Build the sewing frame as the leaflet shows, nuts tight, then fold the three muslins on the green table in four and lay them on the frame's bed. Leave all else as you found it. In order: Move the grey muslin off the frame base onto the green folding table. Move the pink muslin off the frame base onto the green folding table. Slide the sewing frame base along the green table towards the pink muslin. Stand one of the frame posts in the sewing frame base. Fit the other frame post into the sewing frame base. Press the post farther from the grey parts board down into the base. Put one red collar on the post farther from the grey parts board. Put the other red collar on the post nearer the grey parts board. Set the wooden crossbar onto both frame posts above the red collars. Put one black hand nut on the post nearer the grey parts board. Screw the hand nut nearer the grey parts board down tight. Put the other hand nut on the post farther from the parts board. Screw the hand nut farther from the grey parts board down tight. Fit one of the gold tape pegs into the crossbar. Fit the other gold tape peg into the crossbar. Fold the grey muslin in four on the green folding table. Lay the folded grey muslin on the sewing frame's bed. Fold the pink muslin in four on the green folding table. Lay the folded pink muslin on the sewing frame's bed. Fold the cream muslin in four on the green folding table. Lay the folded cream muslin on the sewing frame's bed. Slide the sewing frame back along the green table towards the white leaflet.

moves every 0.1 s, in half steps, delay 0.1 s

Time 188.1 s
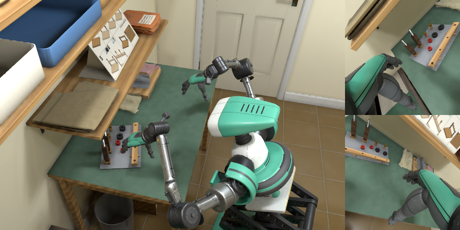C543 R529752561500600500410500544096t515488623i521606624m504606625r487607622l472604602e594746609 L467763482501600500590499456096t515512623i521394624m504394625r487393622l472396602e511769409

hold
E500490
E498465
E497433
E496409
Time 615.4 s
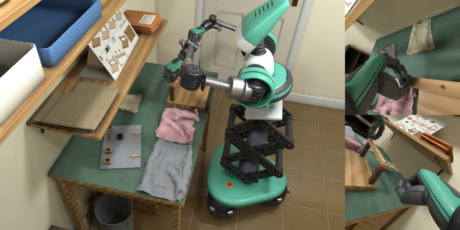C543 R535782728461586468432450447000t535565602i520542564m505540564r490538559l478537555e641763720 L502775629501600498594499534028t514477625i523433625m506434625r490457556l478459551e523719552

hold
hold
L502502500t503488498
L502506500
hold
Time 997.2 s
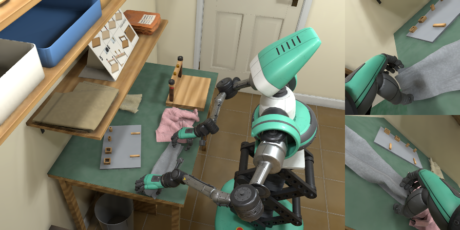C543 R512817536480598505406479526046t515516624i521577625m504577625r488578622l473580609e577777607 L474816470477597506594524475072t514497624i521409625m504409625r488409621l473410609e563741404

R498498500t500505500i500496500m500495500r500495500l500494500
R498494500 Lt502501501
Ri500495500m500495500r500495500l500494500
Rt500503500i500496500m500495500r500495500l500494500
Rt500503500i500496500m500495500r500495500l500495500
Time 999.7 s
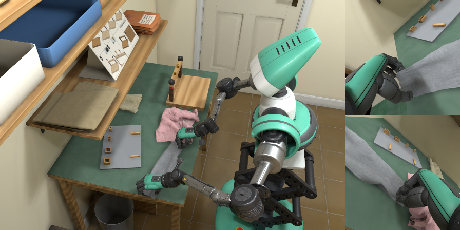C543 R512816536480598505406479526000t515539626i521549625m504547626r488547622l473549609e577777607 L474816470477597506594524475055t515490625i521420626m504419626r488424621l472422609e563741404

Rt501506498i500497499 Ll500501500
Rt501510496i499494498m500497498
Ri499495498m500498498r500502500l499501500
R500496500500500502500t500498499i500508502m499508500r499512501l498508501 L498504500500500502500
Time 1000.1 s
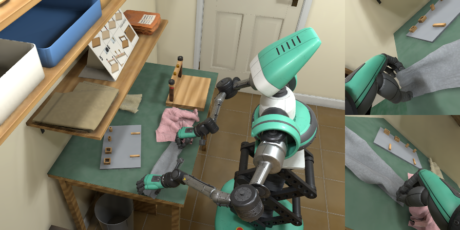C543 R512816536480598505406479526000t515540625i522549625m504547626r488547622l473549609e577777607 L474816470477597506594524475055t515490625i521420626m504419626r488424621l472423609e563741404

R502494498502500504500t500482500i500520502m499524502r499522501l498524502 L498502500502500504500
R504492498502500506500t500476500i501525500m499528501r499531501l500526501 L500502498502500506500
R506490498502500508500t500478499i499519499m501519499r501521499 L502500498502500508500
R506488500503500510500t500488499i499512498m501511498 L506500498503500510500
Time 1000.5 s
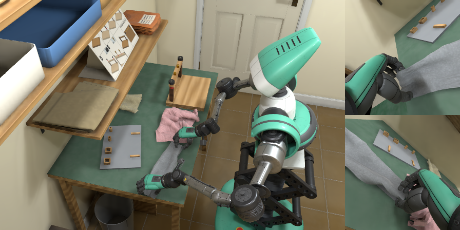C543 R512815536477597506406476525032t515523625i522569627m503571627r487573623l471572611e577777607 L474816470475596507593526475055t515490625i521420626m504419626r488424621l472423609e564741404

R508490498503500510500l501506499 L506500498503500510500i500501500r500501500
R508492498503500510500l501504499 L508500498502500508500
R506494498503500510500 L508500500502500508500t500499500m500501500l500501500
R506494498503500510500 L508500498502500508500t500499500i500501500r500501500
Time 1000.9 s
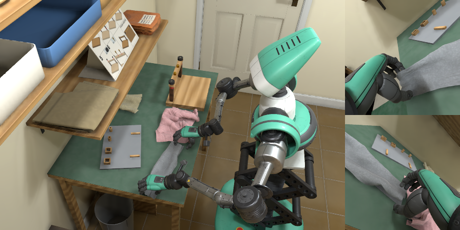C543 R514813536470595508408469525047t515516624i521577625m504578625r488578622l472580610e577777607 L475816470469595509591532475053t515488625i521420626m504419626r488425621l472423609e566742403

R506496498503500510500 L510500497502500506500m500502500
R506496500503500510500 L512500495i500502500r500502500l500501500
R506496500503500510500 L514500497500500502500t500500499m500502500l500502500
R506496500503500510500 L516500497i500502500
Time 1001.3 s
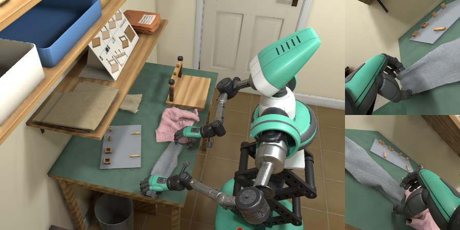C543 R514812536463592510411462524047t515515624i521577625m504578625r488578622l473580609e577778607 L477815469466593510590536476049t515486625i521422626m504421626r488427621l472424609e568741402

R506496498503500510500 L518500495t500499500r500501500
R506498498503500510500e496496498 L520498495m500501500l500501500
R506498498503500510500 L524498495i500501500r500501500
R504498500503500510500 L526500495t500499500m500501500r499502500l500501500
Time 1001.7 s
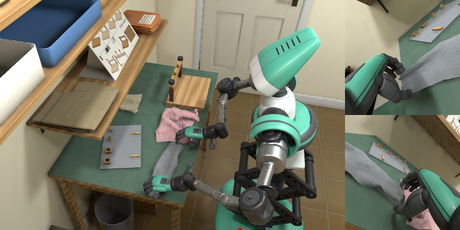C543 R515811535456589511414455523047t515515624i521577625m504578625r488578622l473580609e577778607 L481815469465593510590536476047t515485624i521423626m504423626r488428621l472426609e570741401

R504500500502500508500 L528500494t500502500i500496500m500496500r499490500l501493500
R504500500502500508500 L528500494t500508500i500490500m500490500r500484500l500484500
R504500498502500508500 L524500495t500512500i500486500m500487500r500483501l500483499
R502500498502500506500 L520500497r500489500
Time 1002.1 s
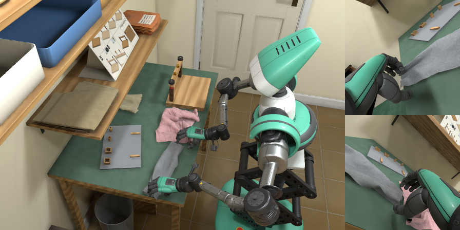C543 R516811535451586513417449522047t515515624i521577625m504578625r488578622l473580609e577778607 L486815467465593510590536476057t515489624i521417626m504417626r487417621l472414610e574739399

L514502497t500509500l501496499
R500500502500500502500 Lt500508500
Lt500509500l500499500
Lt500510499
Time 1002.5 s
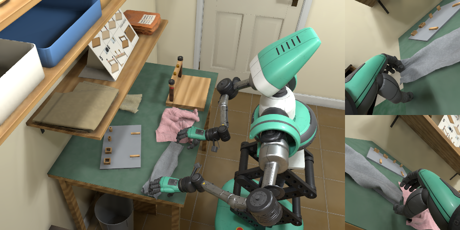C543 R516811535449585514418447522047t515515624i521577625m504578625r488578622l473580609e578778607 L488815467465593509590536476067t515492625i521409626m504410626r487409621l473407608e576738398

L502504498t500511499
R500498498500500498500t500496500i500505500m500504500r500504500l500505500 L502504498500500498500t500516498i500496500m500495500r500496500l500496499
R502500498500500494500t500490500i500510500m500510500r500510500l500510499 L502500500500500496500t500522497i500491500m500491500r500491500l500493497
R504500498497500490500t500485500i500515500m500515500r500515500l500511498 L500498500498500492500t500523497
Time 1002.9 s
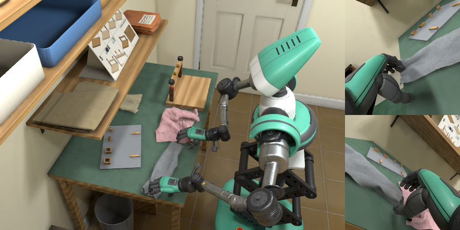C543 R516811535450585513418448522051t515514624i521580625m504580625r488580622l472583609e578778607 L488815467466594509590535476074t515496625i521407626m504407626r487407622l472406607e576738398

R504502498495500484500t500483500i500517500m500517500r500517500l500512497 L498496498495500488500t500520496
R502502498495500478500t500487500m500513500r500512500l500509497 L496492498495500486500t500513496
R500502500495500476500i500507500m500507500r500507500 L496488502497500486500t500497501
R500500500493500478500l500503498 L496488502497500486500t500490503
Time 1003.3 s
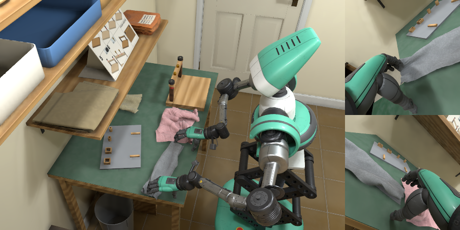C543 R517811534461591511412459523088t514495624i521598625m504598625r488599622l472597606e578779607 L488814466474596507593527475096t515518621i521400626m504401626r487400621l472401605e576738398

R500500500493500478500 L496492502495500486500t500489504
R500500500495500478500e494492500 L496494500495500486500t500493502
R498500500495500476500 L496496500495500484500
R494500502495500476500 L496498500495500484500t500498500
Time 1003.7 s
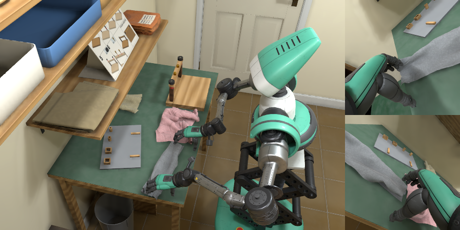C543 R518812534476597506407475525091t514494624i521600625m504599625r488600622l473596606e577778607 L488812467484599504595516474091t515507624i521400626m504401626r487400621l472401605e574738399

R494500502493500478500 L494500502497500484500
R492500502493500478500 L492502502497500486500
R490500503495500478500 L492504502495500486500
R490498503495500480500 L494504502495500486500
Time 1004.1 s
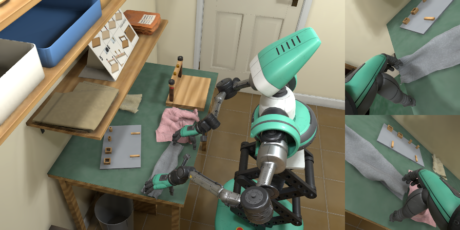C543 R517812535492600502404492526091t514494624i521600625m504599625r488600622l473596606e576777606 L487813467495600502596505474090t515506624i521400626m504401626r487400621l472401605e570739400

R490498503495500484500 L494504502497500488500
R494498502497500488500 L496502500498500492500
hold
R500498500 L500500500
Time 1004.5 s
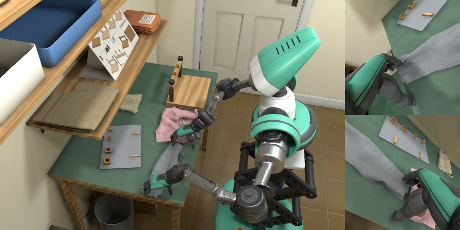C543 R516812535503600499403503526091t514494624i521600625m504599625r488600622l473596606e575777605 L486814467503600499596497474090t515506624i521400626m504401626r487400621l472401605e567740402

hold
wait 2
R500508500 L500506500
R500516500 L500512500
R500520500 L500516500
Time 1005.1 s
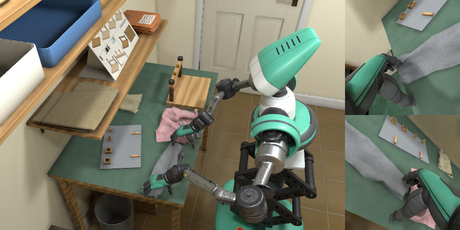C543 R516813535503600499403503526091t514494624i521600625m504599625r488600622l473596606e575777605 L486814467503600499596497474090t515506624i521400626m504401626r487400621l472401605e567740402

R500520500 L500516500
R500520500 L502516500
R500518500 L502514500
R500510500e500498504
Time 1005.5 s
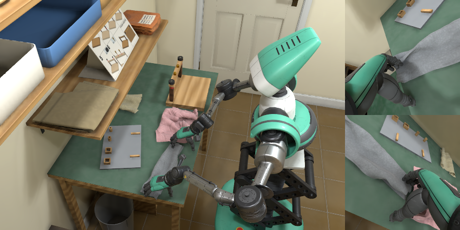C543 R515817535503600499403503526091t514494624i521600625m504599625r488600622l473596606e576778605 L487818467503600499596497474090t515506624i521400626m504401626r487400621l472401605e566741403

R500504500
L500504498m500499500
hold
hold
R504500500 L504504498
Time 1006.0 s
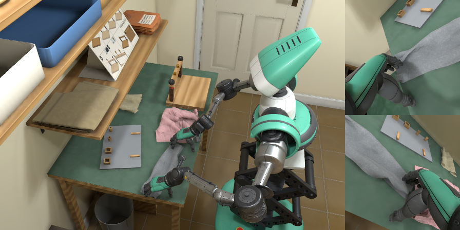C543 R515818535502600499403502526091t514494624i521600625m504599625r488600622l473596606e576778605 L486818467502600499596498474090t515506624i521400626m504401625r487400621l472401605e566741403

R508500498 L508504498m500498500
R512502497 L514504497
R514502495 L518502497
R516500495 L518502495m500502501
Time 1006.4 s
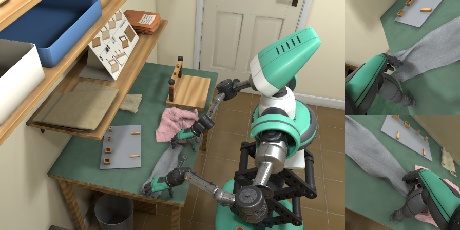C543 R517818535502600499404502526091t514494624i521600625m504601625r488600622l473596606e577778605 L488818467502600499596498474091t515506624i521400626m504398625r487400621l472401605e567740402

R518500495 L518502495m500503501
R518502495m500498500 L520502495m500504501
R518502493 L520504497
R518502493 L520504497m500505500
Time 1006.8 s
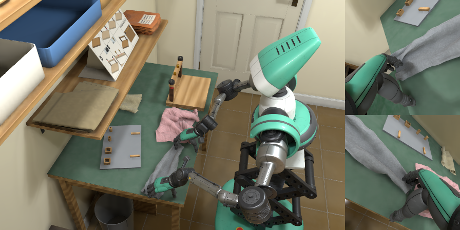C543 R520818534502600499403502526091t514494624i521600625m504601625r488600622l473596606e577779605 L491818466502600499596498474092t515506624i521400626m504398625r487400621l472401605e569740401

R518500495m500497501 L520504497
R518500495 L520504495m501505501
R516502495 L520502495
R516502493 L520502495i500501500
